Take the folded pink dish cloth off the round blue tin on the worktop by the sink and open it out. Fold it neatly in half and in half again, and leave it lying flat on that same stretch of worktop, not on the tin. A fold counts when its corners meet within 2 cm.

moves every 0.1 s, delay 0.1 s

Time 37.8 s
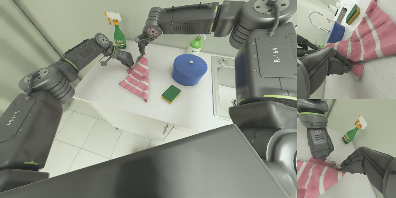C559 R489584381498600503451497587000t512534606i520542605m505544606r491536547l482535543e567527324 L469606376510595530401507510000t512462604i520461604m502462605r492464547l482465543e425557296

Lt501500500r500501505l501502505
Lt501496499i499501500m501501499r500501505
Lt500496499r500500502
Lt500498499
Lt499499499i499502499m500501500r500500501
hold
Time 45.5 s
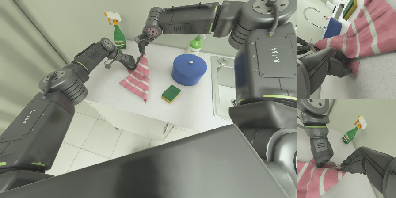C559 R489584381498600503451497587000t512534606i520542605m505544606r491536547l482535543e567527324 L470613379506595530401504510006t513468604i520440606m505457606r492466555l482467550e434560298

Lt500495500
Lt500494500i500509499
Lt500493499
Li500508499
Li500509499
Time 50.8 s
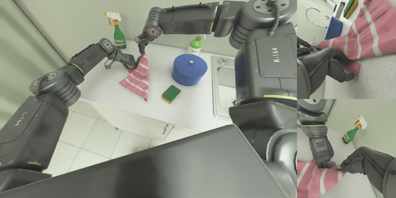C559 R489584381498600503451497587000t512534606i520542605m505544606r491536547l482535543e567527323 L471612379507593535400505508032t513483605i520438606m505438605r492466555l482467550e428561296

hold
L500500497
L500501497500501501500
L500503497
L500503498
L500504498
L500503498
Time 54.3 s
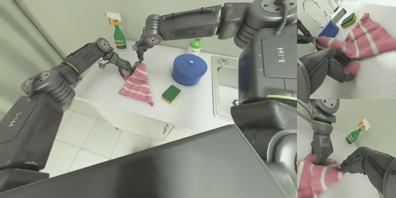C559 R488585370498600503451497587000t512534606i520542605m505544606r491536547l482535543e570526323 L465613363500600500400500503033t513484604i520438605m505438605r492466555l482467550e424559296

hold
hold
R499499499
Lm501500500
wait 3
L500501498t500497500i500504500m499504500
Lt500495500i500505500m499505500
hold
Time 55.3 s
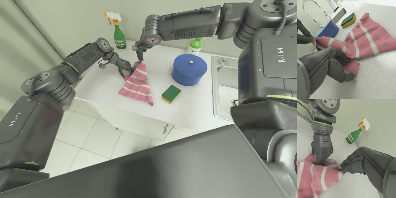C559 R487585370498600503451497587000t512534606i520542605m505544606r491536547l482535543e570526323 L465613363500600500400500503031t513483604i520440605m506439605r492466555l482467550e424559296

Lt500496500i500505500m500505500
Lt500496500i500505500m500505500
Lt500496500i500505500m500505500
Lt500496500i500505500m500505500
Lt500495500i500505500m500505500
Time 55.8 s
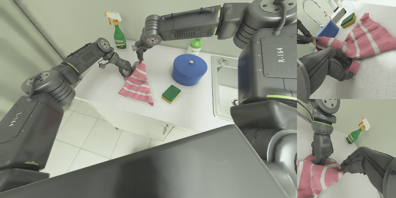C559 R487585370498600503451497587000t512534606i521542605m505544606r491536547l482535543e570526323 L465613363500600500400500503019t512478604i520447605m505446605r492466555l482467550e424559296

Li500505500m500505500
Lt500495500i500506500m500505500
Lt500495500i500506500m500505500
Lt500495500i499506500m500505500
Lt500495500i499507499m500505500
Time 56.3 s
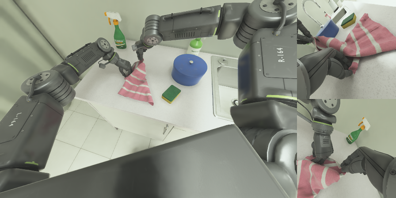C559 R487585370498600503451497587000t512534606i521542605m505544606r491536547l482535543e570526323 L465613363500600500400500503006t512472605i521454606m505453605r492466555l482467550e424559296

R500499499 Lt500495500i500507499m500505500
Lt500494500i500507498m500505500
Lt500493500m500505500
Lt501495499i499502499m500502499
Lt501490497i498504499m499505498r500500499l500500499
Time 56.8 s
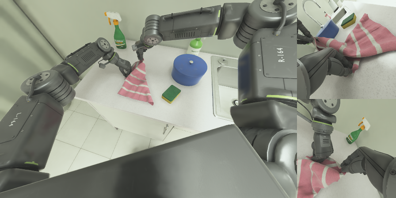C559 R487585370498600503451497587000t512534606i521542605m505544606r491536547l482535543e570526323 L465613364500600500400500503000t512469606i521460605m506458607r492466555l482467550e424559296

Lt501485495i497506498m499508496r500500498l500500498
Lt502482494i497507497m499509496r500500497
Ll501500498
Lr500500498l501499498
Lr500500498
Li498505498r500500498l500500498
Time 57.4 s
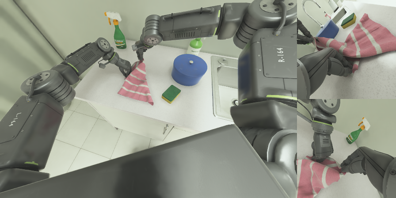C559 R487585370498600503451497587000t512534606i521542605m505544606r491536547l482535543e570526323 L465613363500600500400500503000t512468606i519464603m505458606r492467552l483467547e424559296

Lr500500498l500500498
Lr500500498
L498500498r500500498l500500498
L496492499r500499498
L494484500l500499498
L493476500
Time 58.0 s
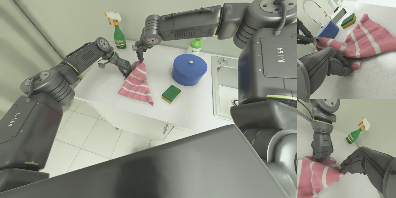C559 R487585370498600503451497587000t511534606i521542605m505544606r491536547l482535543e570526323 L464612363500600500400500503000t512468606i519465603m505458606r492466549l482467544e424559295

L494476499r499499499
L496482499l500499499
hold
Lr500499499
hold
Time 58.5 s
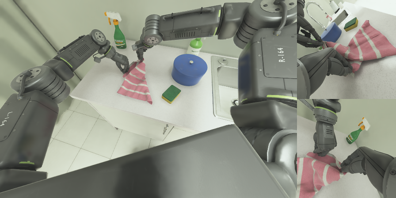C559 R487585370498600503451497587000t511534606i521542605m505544606r491536547l482535543e570526323 L462605364500600500400500503000t512468606i519465603m505458607r491465547l482465542e422555296

hold
Lr500499500
hold
L500500498
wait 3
R498491490 L496486494500498500500e489490496
R496482482 L492472489500496499500e476482493
R493471471e501481494 L488455483501494499500e464471488
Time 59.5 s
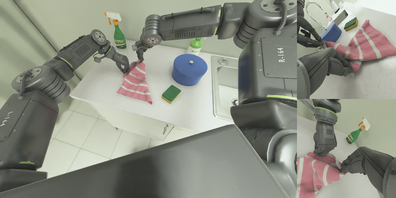C559 R487585369498600503451497587000t511534606i521542605m505544606r491536547l482535543e570526322 L462605364500600500400500502000t512468606i519465603m505458607r492464547l482465542e422555295

R492464465e500477492 L485446479500493498500e463468484
R491461462 L484440478500492498500
R491460461 L483438477499492498500
R490461459 L483439475500492498500
R489462456 L483442471500492499500e470471475
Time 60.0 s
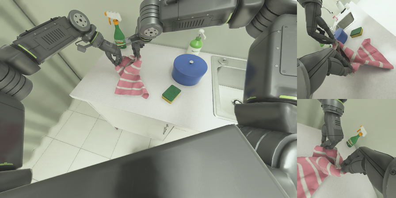C559 R484570356498600503451496587000t511534606i520542605m505544606r491536547l482535543e571517319 L457582357502600501400502492000t512468606i519464603m505458607r492464547l482465542e406542288

R488465451500498500500 L481447464500494499500
R486468446500496500500e491475490 L480452457499496499500e469473467
R485473442499495500500e488475490 L479460451e469476461
R483476439499494499500e484474488 L479466446e468481459
R483479438499494499500e482468482 L479472443e470488456
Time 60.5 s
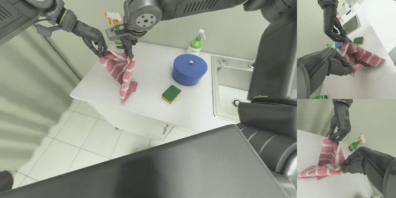C559 R479556336498600504448496585000t511534606i520542605m505544606r491536547l482535543e568506315 L449561341503600502401503484000t512468606i519464603m505458607r492464547l482465542e391530274

R482480437499493500500e480467480 L479474442
R482482437499493500500e478469480 L479476442
R483488437499493500500 L480481442
R485506443499494500500 L482499448
R488526453499495500500 L485520456
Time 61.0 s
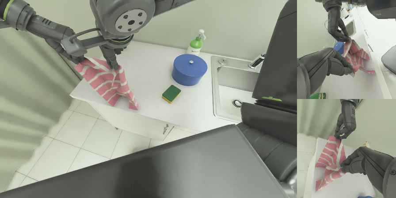C559 R472548310498600503440496580000t511534606i521542605m505544606r491536547l482535543e560493307 L440550317503600502401504483000t512468606i519464603m505458607r492464547l482465542e379527254

R492545470 L490543473
R498557487e472511512 L497556488
R505562504e480519518 L504562505
R511561516e489525521 L511560516
R518554527500502501500 L518554528
